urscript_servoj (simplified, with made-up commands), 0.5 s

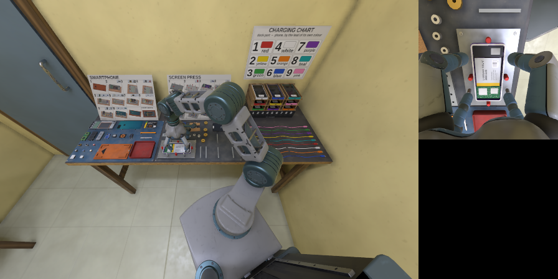R joints 64 -93 34 88 0 58 -79, 514 68 77, 0 0 -100, -32 95 0, 98, tips 0 -59 157, 59 0 157, 0 59 158, -59 0 157. Torso joints 535. Base. Head -27 52. Camera 7 130 717, 55 -28 -79, -45 -89 0
servoj([1.1155, -1.6315, 0.6002, 1.5299, -0.0023, 1.0161, -1.3800])
rq_move(99)
set_thumb([0.000, -0.059, 0.157])
set_index([0.059, 0.000, 0.157])
set_middle([0.000, 0.059, 0.158])
set_ring([-0.059, 0.000, 0.157])
set_torso([0.535])
set_base([0.000, 0.000, 0.0000])
set_head([-0.4633, 0.9074])

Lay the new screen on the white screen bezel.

servoj([1.1769, -1.5804, 0.5797, 1.5660, -0.0007, 1.0007, -1.4934])
rq_move(92)
set_thumb([0.000, -0.061, 0.157])
set_index([0.061, 0.000, 0.157])
set_middle([0.000, 0.061, 0.158])
set_ring([-0.061, 0.000, 0.157])
set_base([0.000, 0.000, -0.0002])
